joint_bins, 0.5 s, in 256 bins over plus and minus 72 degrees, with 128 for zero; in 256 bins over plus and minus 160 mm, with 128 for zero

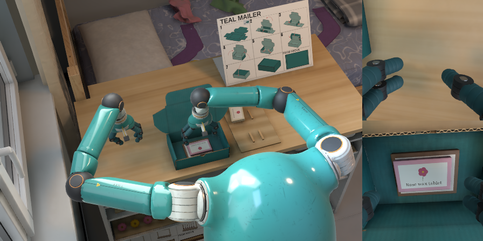R joints 90 21 -62 87 72 -98 -7, 453 60 891, 5 0 -100, 3 100 0, 95, tips 0 -58 145, 12 54 147, -12 54 147. L joints 60 76 -31 104 89 -93 -52, 481 329 951, 9 -13 -99, 2 99 -13, 43, tips 0 30 145, 12 -29 147, -12 -30 147. Torso joints 454. Base. Camera -652 422 2374, 62 -16 -76, -29 -96 -3

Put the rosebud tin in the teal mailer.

118 162 135 158 134 125 123 254 128 119 128 128 137 127 128 137 127 128 128 128 128 128 128 128 86 128 128 128 128 128 128 128 128 128 128 128 128 128
